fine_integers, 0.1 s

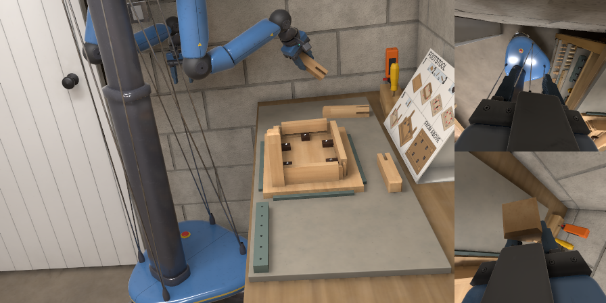R 458 -314 233, 58 3 -81, 81 -14 58, 40. L 241 157 167, 0 0 -100, 57 -82 0, 56. Base. Camera -900 -1380 753, 58 68 -44, 71 -69 -13
45777,-31417,23252,20089,17606,6747,3961,24119,15740,16664,29977,9334,-30,5644,0,0,0

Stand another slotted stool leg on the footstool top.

43126,-36329,23293,22916,15992,8797,2964,24138,15735,16658,29983,9335,-30,5644,8,-1,1
